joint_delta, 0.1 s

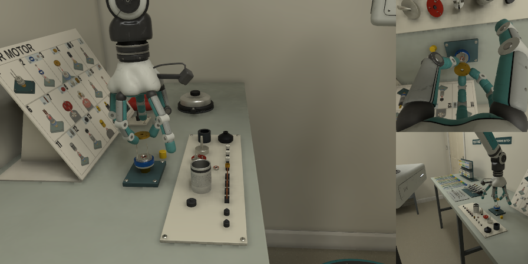R joints -38 58 81 0 41 -14, 547 379 947, 0 0 -100, 63 78 0, 29, tips 0 -22 146, 89 -29 145, 13 18 146, -13 18 146, -95 -31 143. Torso joints 861. Camera 161 889 1212, 42 -82 -39, -90 -44 -3

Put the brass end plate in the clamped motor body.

R501512492503496502485t500505498i500500500m497496498r502497498l495499497
